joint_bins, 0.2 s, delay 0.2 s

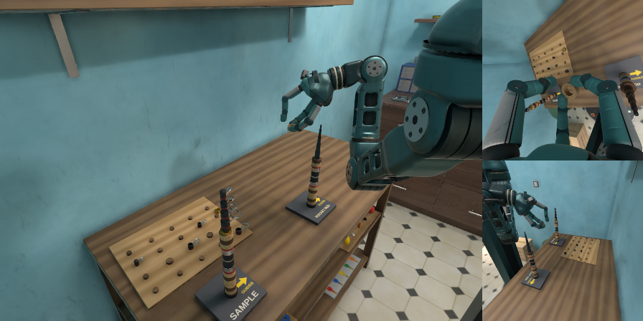R joints 59 40 121 84 -102 165, 434 -211 343, 50 34 -80, -73 -33 -60, 29, tips 0 -20 151, 20 12 151, -21 12 152. Torso joints 614. Base. Camera 110 446 625, 53 -69 -49, -80 -60 -3

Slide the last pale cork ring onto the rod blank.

141 134 120 137 124 125 24 128 128 128 128 128 128 128 128 128 128 128 128 128
